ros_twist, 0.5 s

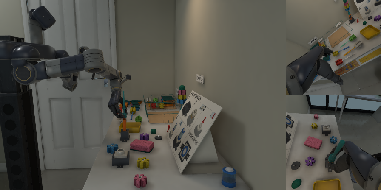R 491 -49 904, 43 -1 -90, -47 -86 -21, 26, tips 15 26 124, 24 67 126, 6 67 125, -9 40 66, -21 39 59. L 291 407 1071, 0 0 -100, -100 0 0, 96, tips 15 12 123, 21 -106 124, 4 -106 125, -13 -107 122, -28 -104 102. Base. Camera 572 -1153 1204, 3 98 -17, 100 -3 -2

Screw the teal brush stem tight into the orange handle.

right_twist: {linear: {x: 0.004, y: 0.004, z: -0.004}, angular: {x: -0.01, y: 0.00, z: -1.65}}
right_gripper: {position: 0.006}
right_thumb: {thumb_x: 0.004, thumb_y: 0.034, thumb_z: -0.011}
right_index: {index_x: -0.002, index_y: -0.015, index_z: -0.006}
right_middle: {middle_x: -0.002, middle_y: -0.016, middle_z: -0.006}
right_ring: {ring_x: 0.000, ring_y: 0.000, ring_z: -0.010}
right_little: {little_x: 0.001, little_y: 0.002, little_z: -0.011}
left_twist: {linear: {x: 0.001, y: 0.000, z: 0.000}, angular: {x: 0.00, y: 0.00, z: 0.00}}
left_gripper: {position: 0.096}
left_thumb: {thumb_x: 0.000, thumb_y: 0.000, thumb_z: 0.000}
left_index: {index_x: 0.000, index_y: 0.000, index_z: 0.000}
left_middle: {middle_x: 0.000, middle_y: 0.000, middle_z: 0.000}
left_ring: {ring_x: 0.000, ring_y: 0.000, ring_z: 0.000}
left_little: {little_x: 0.000, little_y: 0.000, little_z: 0.000}
cmd_vel: {linear: {x: 0.000, y: 0.000}, angular: {z: 0.000}}
